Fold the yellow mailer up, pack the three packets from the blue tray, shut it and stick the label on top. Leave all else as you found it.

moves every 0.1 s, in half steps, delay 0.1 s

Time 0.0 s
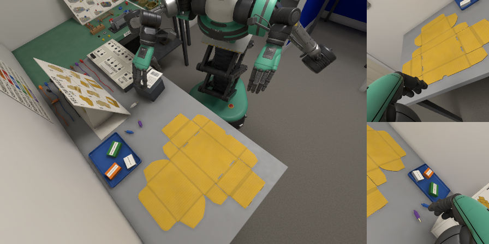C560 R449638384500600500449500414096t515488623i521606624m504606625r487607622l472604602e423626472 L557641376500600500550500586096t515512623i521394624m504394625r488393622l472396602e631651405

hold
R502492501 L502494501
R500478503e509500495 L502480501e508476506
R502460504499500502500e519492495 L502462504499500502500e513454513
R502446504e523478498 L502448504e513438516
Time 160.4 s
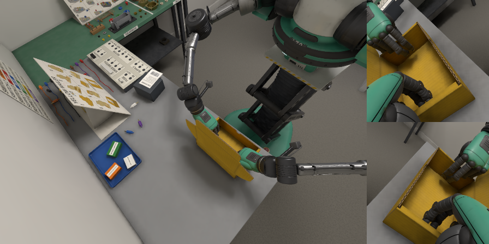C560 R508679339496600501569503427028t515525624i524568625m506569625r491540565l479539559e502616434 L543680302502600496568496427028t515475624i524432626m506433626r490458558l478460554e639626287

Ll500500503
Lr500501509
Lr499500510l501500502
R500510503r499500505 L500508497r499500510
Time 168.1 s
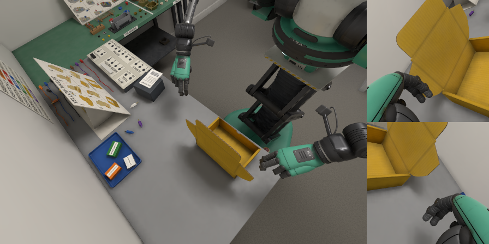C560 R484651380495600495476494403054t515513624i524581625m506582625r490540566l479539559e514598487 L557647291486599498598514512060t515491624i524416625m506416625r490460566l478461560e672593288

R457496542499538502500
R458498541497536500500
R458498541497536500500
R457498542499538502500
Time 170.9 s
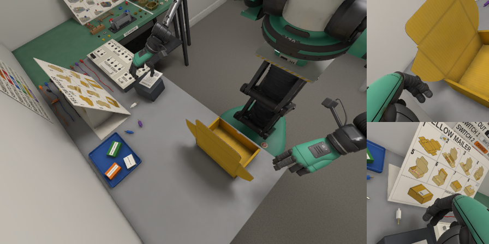C560 R433650395487599496406486468054t515513624i524581625m506582625r490540566l479539559e493595485 L570647294486599496594514532060t515491624i524416625m506416625r490460566l478461560e683593314

B503459576
B503457580
B503456582
B504455582
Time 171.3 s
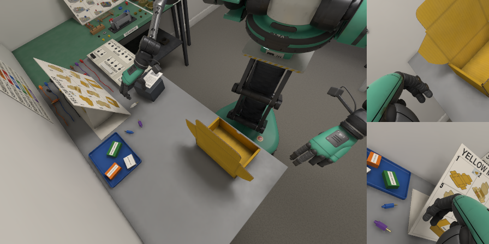C560 R427651369488599493416486448054t515513624i524581625m506582625r490540566l479539559e465595469 L584647301488599493584514552060t515491624i524416625m506416625r490460566l478461560e689593345

B504456582
B504458579
B503460574
B503463569
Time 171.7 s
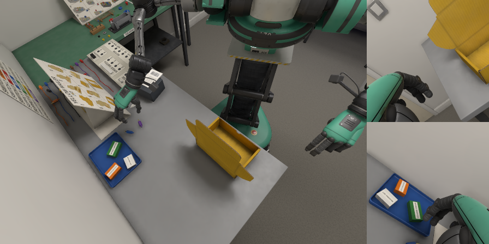C560 R428651340490599490430486430054t515513624i524581625m506582625r490540566l479539559e442595447 L595647310490599490570514570060t515491624i524416625m506416625r490460566l478461560e688593378

B502467562
B502471553
B501476544
B501482534
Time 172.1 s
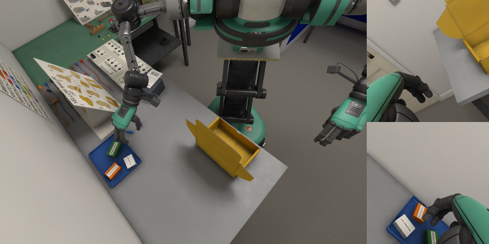C560 R432651321492599489442486420054t515513624i524581625m506582625r490540566l479539559e429595429 L602647318492599489558514580060t515491624i524416625m506416625r490460566l478461560e683593400

B500488522
B500494511
hold
hold
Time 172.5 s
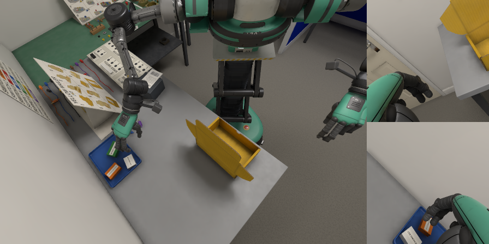C560 R434651316492599489446486417054t515513624i524581625m506582625r490540566l479539559e426595424 L604647320492599488554514583060t515491624i524416625m506416625r490460566l478461560e681593405

hold
hold
R499500502
hold
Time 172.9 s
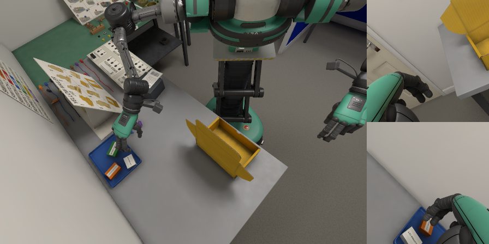C560 R434651316492599488446486417054t515513624i524581625m506582625r490540566l479539559e426595424 L604647320492599488554514583060t515491624i524416625m506416625r490460566l478461560e681593405

hold
hold
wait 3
Re502508501
hold
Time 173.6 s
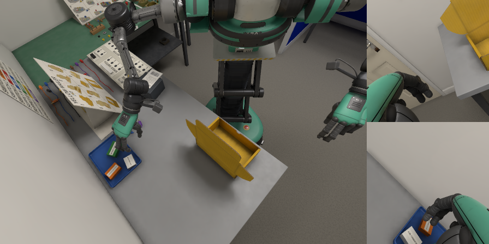C560 R434651316492599488446486417054t515513624i524581625m506582625r490540566l479539559e426595424 L604647320492599488554514583060t515491624i524416625m506416625r490460566l478461560e681593405

Re502508501
Re503510503
Re502520504
Re503526503
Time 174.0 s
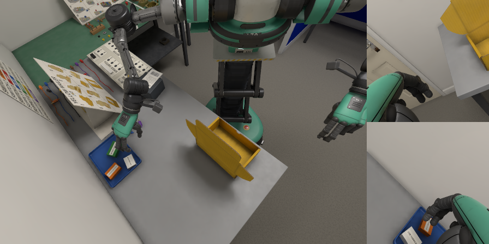C560 R434650316492599488446486417054t515513624i524581625m506582625r490540566l479539559e426598425 L604647320492599488554514583060t515491624i524416625m506416625r490460566l478461560e681593405

R500500500
Re503524503
Re506536499
Re507544504
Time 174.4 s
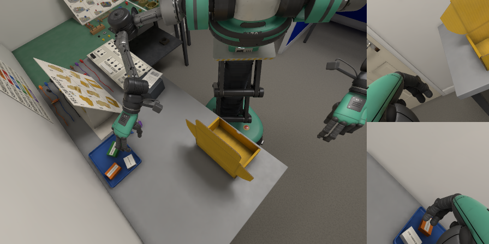C560 R434651316492599489446486417054t515513624i524581625m506582625r490540566l479539559e427604425 L604647320492599488554514583060t515491624i524416625m506416625r490460566l478461560e681593405

Re512552502
R500498500e517564498
Re523576498
R500500500e527572496
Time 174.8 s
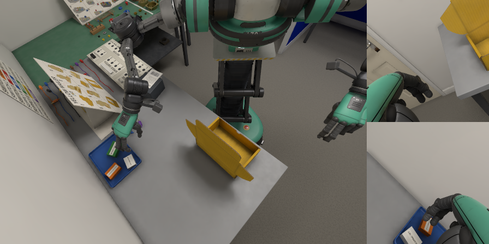C560 R434650316492599488446486417054t515513624i524581625m506582625r490540566l479539559e430617425 L604647320492599488554514583060t515491624i524416625m506416625r490460566l478461560e681593405

Re518542497
R499498502
hold
R500500500
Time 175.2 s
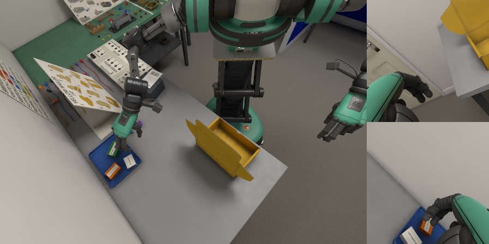C560 R434651317492599489446486417054t515513624i524581625m506582625r490540566l479539559e432622425 L604647320492599488554514583060t515491624i524416625m506416625r490460566l478461560e681593405

hold
R495502496501506498500
R485508490504518495500
R476512485505528494500
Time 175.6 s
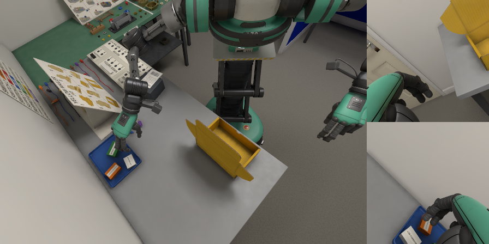C560 R432651316493599490441488420054t515513624i524581625m506582625r490540566l479539559e433623423 L604647320492599488554514583060t515491624i524416625m506416625r490460566l478461560e681593405

R474514484505532494500
R476514482505532494500
R476514482506532492500
R474514484506530492500
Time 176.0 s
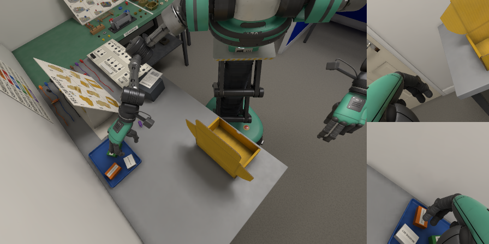C560 R427654312497600496424495435054t515513624i524581625m506582625r490540566l479539559e437627413 L604647320492599488554514583060t515491624i524416625m506416625r490460566l478461560e681593405

R474514484508530494500
R477512486507526495500
hold
hold
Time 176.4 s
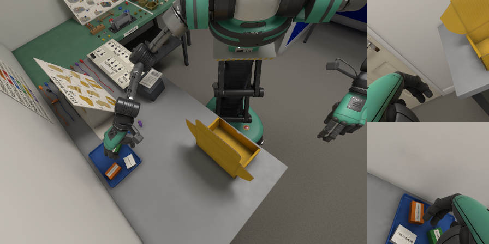C560 R423657310500600500414501449054t515513624i524581625m506582625r490540566l479539559e440629406 L604647320492599488554514583060t515491624i524416625m506416625r490460566l478461560e681593405

R502498501499500502500
hold
R500500500
R497512497t500502500i500499500
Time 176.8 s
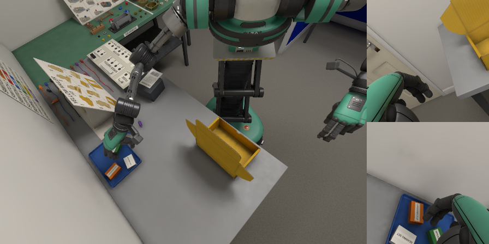C560 R423657310500600500414500449054t515513624i524581625m506582625r490540566l479539559e440629406 L604647320492599488554514583060t515491624i524416625m506416625r490460566l478461560e681593405

R491534495t501507499i500497500m500497500l500500499
R486554491t500501500i500499500m500500501l501500500
R484562492m500498500
R485560493l500500501
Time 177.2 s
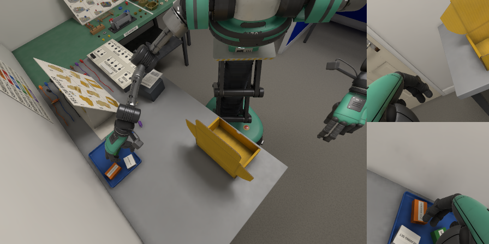C560 R421667308500600500414500449050t515515624i524579625m506581625r490540566l479539559e442631406 L604647320492599488554514583060t515491624i524416625m506416625r490460566l478461560e681593405

R485560493m500499500
R488556493
R494548495
R498542499
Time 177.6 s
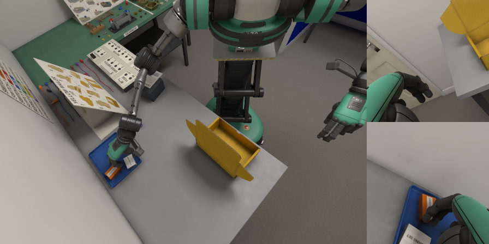C560 R418678307500600500414500449051t515514624i524580625m506580625r490540566l478539560e444634405 L604647320492599488554514583060t515491624i524416625m506416625r490460566l478461560e681593405

R499540502
R502532501
R500516500
R502510501
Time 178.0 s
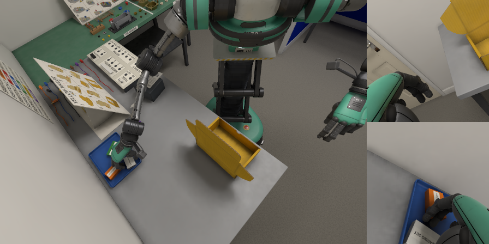C560 R418683307499600499414499449050t515514624i524580625m506580625r490540566l478539560e445636406 L604647321492599488554514583060t515491624i524416625m506416625r490460566l478461560e681593405

Rt500505500i500495500m500495500
Ri500490500m500490500
Ri500495500
Rt500504500i500495500m500495500
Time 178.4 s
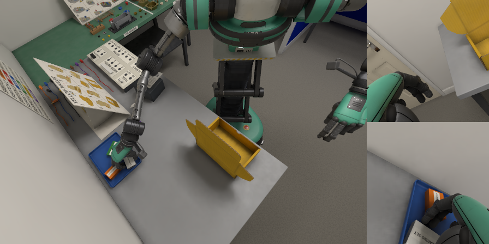C560 R418683307498600499414498449040t515518625i524572625m506573625r490540566l478539560e445636406 L604647320492599488554514583060t515491624i524416625m506416625r490460566l478461560e681593405

Rt500504500i500497500m501496500
Ri500498500m501500500
Rt501509498i499496499m500496499r500501498l501501498
Rt501516497i499493499m500493498r500500497
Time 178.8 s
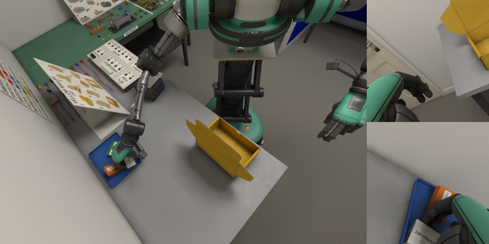C560 R418684307499600500414499449037t515520625i524571625m506571625r490540565l479539559e445636406 L604647320492599488554514583060t515491624i524416625m506416625r490460566l478461560e681593405

Rt502517496i499492498l501500497
Rt502517496i499491498m500491497r500500497l501500497
Rt502517496i499491498r500500497
Rr500500497l500500498
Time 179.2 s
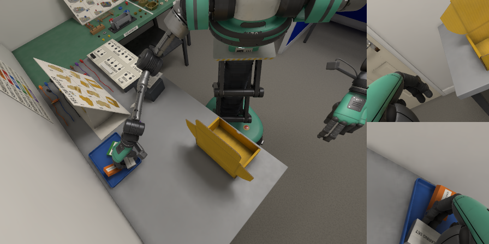C560 R418684307499600500414499449035t515521624i524571625m507571625r490540562l479540556e445636406 L604647320492599488554514583060t515491624i524416625m506416625r490460566l478461560e681593405

Rm499491498r500500497l500500498
hold
Rr500501497l500501498
hold
hold
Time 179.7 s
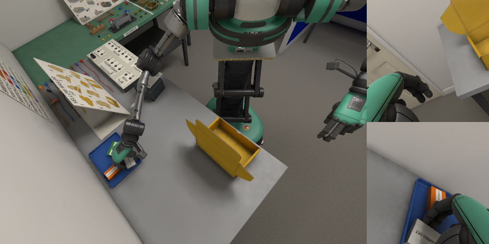C560 R418684307499600500414499449035t515521624i524571625m506571625r490541557l479540553e445636406 L604647320492599488554514583060t515491624i524416625m506416625r490460566l478461560e681593405

Rr499501499l500501498
B499499501
R501502498 B498497502
R501502498r500502499 B496496504
R501502498501502498500 B495495505
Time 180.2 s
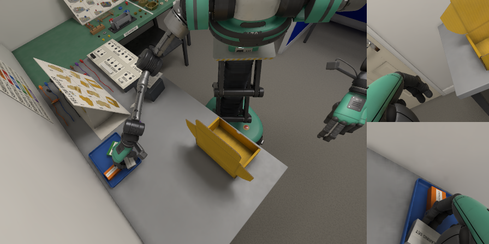C560 R418684307499600500414499449035t515521624i523571625m506570625r490541557l478541551e445636406 L604647321492599488554514583060t515491624i524416625m506416625r490460566l478461560e680593407

R501502498 B493493506
R503502497500504500500 B492492507
R503502497 B492491507
R504502495500504500500 B491490508
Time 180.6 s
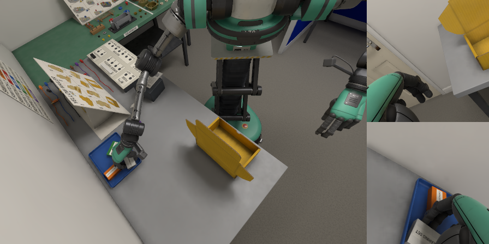C560 R418684307499600500414499449035t515521624i523571625m506570625r490543556l478541551e443636406 L603647325492599488552514584060t515491624i524416625m506416625r490460566l478461560e678593413

R504502493501504498500 B490489509
R502502494 B489489510
R504502495500504500500 B489488510
R504502495500504500500 B489488510
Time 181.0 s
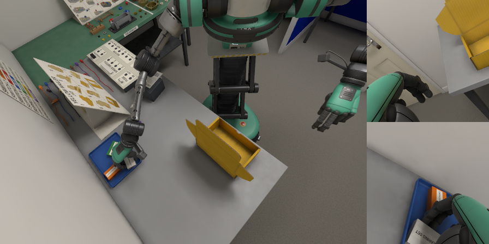C560 R418684307500600500414500448035t516520624i523570625m506570625r490543556l478541551e442636406 L602647330493599488550514585060t515491624i524416625m506416625r490460566l478461560e675593419

R504502495500504500500 B489488511
R504502495500504500500 B488488511
R505502494500504500500 B488488510
R504502495501504498500t500518497 B489488509
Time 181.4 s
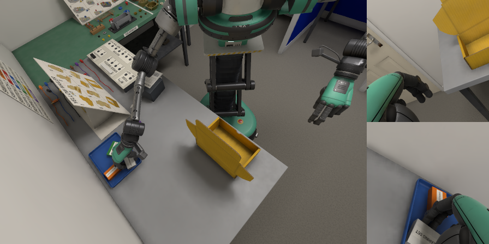C560 R418684307499600500414499448035t516520624i523571625m506570625r490543556l478541551e439636406 L600647338493599488547514587060t515491624i524416625m506416625r490460566l478461560e670593430

R504502495501504498500 B490489509
R502502494500504500500 B491490509
R502502494500504500500 B492491508
R504502495 B492492507
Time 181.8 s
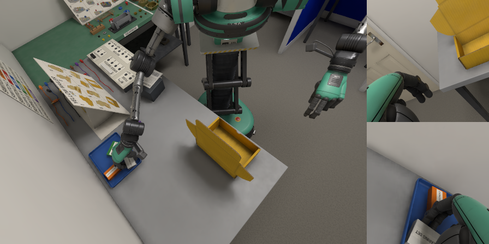C560 R418684307500600500414500449035t515520625i523570625m506570625r490543556l478541551e437636405 L599647344493599487545514588060t515491624i524416625m506416625r490460566l478461560e666593437

R503502497500502500500 B493493506
R503502497 B495494505
R501504498500502500500 B496496504
R500502497 B497497502
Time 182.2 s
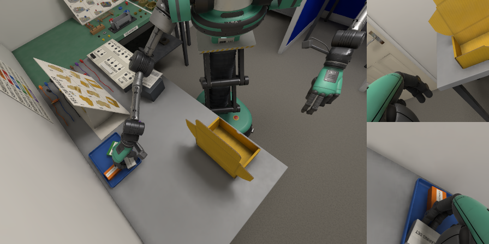C560 R418684307500600500414500448035t515520625i523570625m506570625r490543556l478541551e436637406 L598647347494599487544514589060t515491624i524416625m506416625r490460566l478461560e664593441

R501502498
hold
Rt501516496i500493499m500493498
Rt501518496i500492499m500492498
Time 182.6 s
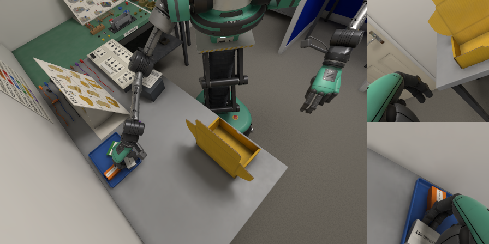C560 R418684307500600500414500449035t515520625i523570625m506570625r490543556l478541551e435637406 L597647348494599487543514589060t515491624i524416625m506416625r490460566l478461560e663593442

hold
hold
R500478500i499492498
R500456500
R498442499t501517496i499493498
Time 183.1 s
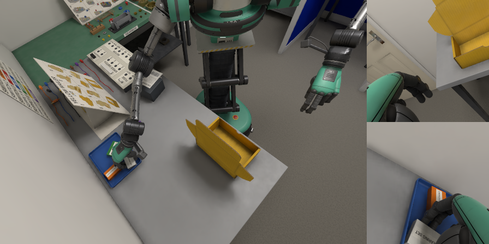C560 R419682307500600500414500449035t515520624i524570626m506570625r490543556l478541551e435636406 L597647348494599487543514589060t515491624i524416625m506416625r490460566l478461560e663593442

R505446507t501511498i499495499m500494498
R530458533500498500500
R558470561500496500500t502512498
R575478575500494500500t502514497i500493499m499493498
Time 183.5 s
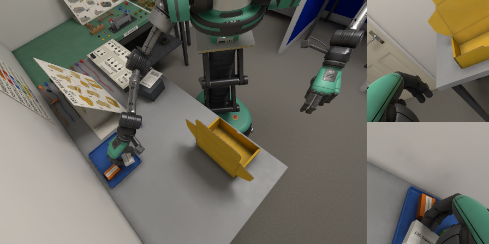C560 R422672311500600500415500448035t515520624i524571626m506570625r490543556l478541551e431636410 L597647348494599487543514589060t515491624i524416625m506416625r490460566l478461560e663593442

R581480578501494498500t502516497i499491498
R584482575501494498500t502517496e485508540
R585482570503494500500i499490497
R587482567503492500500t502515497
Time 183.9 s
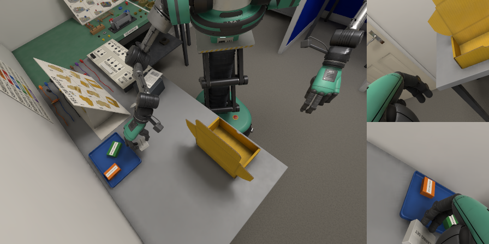C560 R439668327500600499417499444034t515522624i524572626m506569625r490543556l478541551e428638419 L597647348494599487543514589060t515491624i524416625m506416625r490460566l478461560e663593442

R591484565503492500500
R595486561501494498500
R596486553501494498500t502516497m500494498
R590490546501494498500e524516486
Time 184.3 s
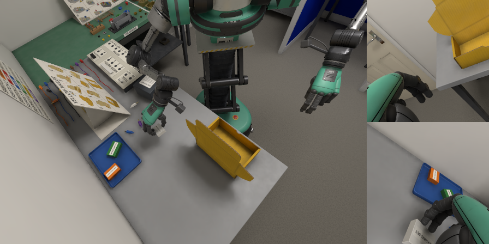C560 R458664340500600499420499440034t515522624i524572625m506569625r490543556l478541551e431642421 L597647348494599487543514589060t515491624i524416625m506416625r490460566l478461560e663593442

R586490535501494498500e491470461
R584492528501494498500e459416430
R581494528503496500500e461390413
R584496528501496498500t502515497i498490498e488394407
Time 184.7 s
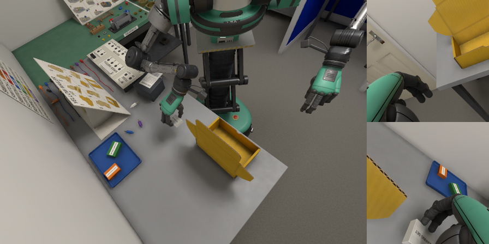C560 R476662347499600499422499437033t515522624i525571625m506569625r490543556l478541551e427630409 L597647348494599487543514589060t515491624i524416625m506416625r490460566l478461560e663593442

R595496524501494498500t502514497m500495498e519406402
R602498517503494497500i499491498e547420399
R598494485503494500500e565434406
R589494446503494500500e573442418
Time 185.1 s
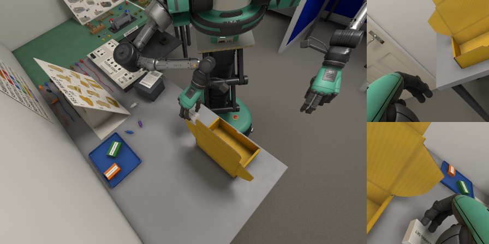C560 R493662351500600499425499434034t515522624i524571625m506569625r490543556l478541551e431616394 L597647348494599487543514589060t515491624i524416625m506416625r490460566l478461560e663593442

R582494425501492498500e579442430
R581494421501492498500e580450441
R579494420500494497500e582470454
R579496420498494499500e585488464
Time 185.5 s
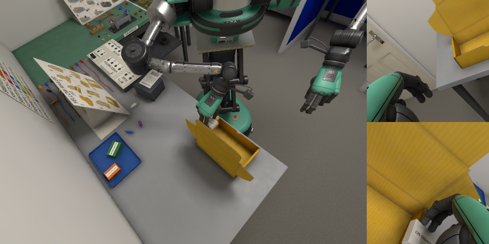C560 R513661336499600501428500430034t515522624i525571625m506569625r490543556l478541551e452604376 L597647348494599487543514589060t515491624i524416625m506416625r490460566l478461560e663593442

R579496420498492499500e587494471
R579498417498492499500e589496477
R576502415498492499500e592498483
R569504417498492499500e591498490
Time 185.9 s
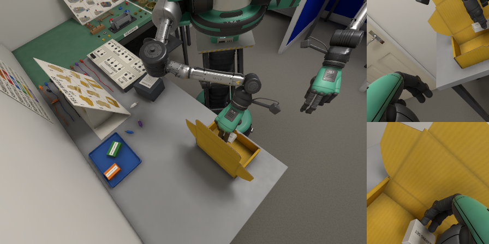C560 R529661319500600501431500427034t515522624i525571625m506569625r490543556l478541551e471603371 L597647348494599487543514589060t515491624i524416625m506416625r490460566l478461560e663593442

R544502443
hold
R503500497
R499500502
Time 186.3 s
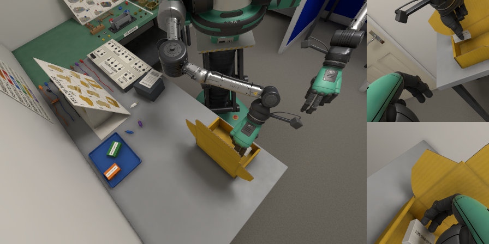C560 R537661310500600501433500425034t515522624i525571625m506569625r490543556l478541551e480603371 L598647348494599487543514589060t515491624i524416625m506416625r490460566l478461560e663593442

R500502500
R500520497
R498542496
R497556497
